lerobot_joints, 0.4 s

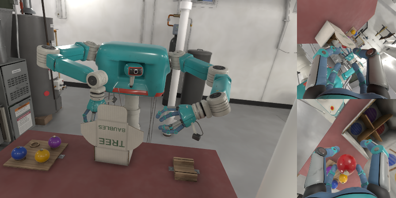R joints 85 38 -82 95 -92 80 -103, 460 -104 130, 2 -2 -100, 100 -5 2, 62, tips 0 -31 123, 51 0 123, 0 44 123, -44 0 123. L joints 76 51 -74 56 -27 72 1, 579 182 232, -6 -87 -49, 100 -7 0, 46, tips 0 29 123, 29 0 123, 0 -30 123, -30 0 123. Torso joints 461. Base. Camera 1201 130 564, -93 -1 -36, -5 99 9
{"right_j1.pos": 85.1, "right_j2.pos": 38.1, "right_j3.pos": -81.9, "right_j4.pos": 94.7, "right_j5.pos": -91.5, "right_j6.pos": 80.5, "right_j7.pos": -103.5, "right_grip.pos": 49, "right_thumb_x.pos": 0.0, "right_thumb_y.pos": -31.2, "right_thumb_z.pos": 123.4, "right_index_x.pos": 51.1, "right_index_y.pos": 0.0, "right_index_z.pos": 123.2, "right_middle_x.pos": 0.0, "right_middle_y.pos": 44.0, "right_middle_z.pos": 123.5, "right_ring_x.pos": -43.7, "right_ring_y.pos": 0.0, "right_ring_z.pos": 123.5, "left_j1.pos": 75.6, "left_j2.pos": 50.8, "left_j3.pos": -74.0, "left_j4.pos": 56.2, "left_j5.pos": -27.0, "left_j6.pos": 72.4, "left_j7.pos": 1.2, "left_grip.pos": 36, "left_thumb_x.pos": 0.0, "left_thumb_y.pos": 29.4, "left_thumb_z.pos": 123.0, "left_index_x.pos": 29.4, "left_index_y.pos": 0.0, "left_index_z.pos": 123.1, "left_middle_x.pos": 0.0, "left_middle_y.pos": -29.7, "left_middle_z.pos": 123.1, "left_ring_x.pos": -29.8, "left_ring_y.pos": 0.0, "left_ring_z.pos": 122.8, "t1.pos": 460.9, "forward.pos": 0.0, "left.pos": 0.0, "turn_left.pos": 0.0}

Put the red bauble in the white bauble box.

{"right_j1.pos": 88.7, "right_j2.pos": 21.6, "right_j3.pos": -81.9, "right_j4.pos": 78.4, "right_j5.pos": -92.7, "right_j6.pos": 80.7, "right_j7.pos": -102.5, "right_grip.pos": 37, "right_thumb_x.pos": 0.0, "right_thumb_y.pos": -31.2, "right_thumb_z.pos": 123.4, "right_index_x.pos": 50.8, "right_index_y.pos": 0.0, "right_index_z.pos": 123.2, "right_middle_x.pos": 0.0, "right_middle_y.pos": 40.0, "right_middle_z.pos": 123.3, "right_ring_x.pos": -40.6, "right_ring_y.pos": 0.0, "right_ring_z.pos": 123.3, "left_j1.pos": 75.6, "left_j2.pos": 50.8, "left_j3.pos": -74.0, "left_j4.pos": 56.3, "left_j5.pos": -27.0, "left_j6.pos": 72.4, "left_j7.pos": 1.2, "left_grip.pos": 36, "left_thumb_x.pos": 0.0, "left_thumb_y.pos": 29.5, "left_thumb_z.pos": 123.0, "left_index_x.pos": 29.7, "left_index_y.pos": 0.0, "left_index_z.pos": 123.2, "left_middle_x.pos": 0.0, "left_middle_y.pos": -30.3, "left_middle_z.pos": 122.9, "left_ring_x.pos": -30.1, "left_ring_y.pos": 0.0, "left_ring_z.pos": 122.9, "t1.pos": 461.0, "forward.pos": 0.1, "left.pos": 0.0, "turn_left.pos": 0.0}
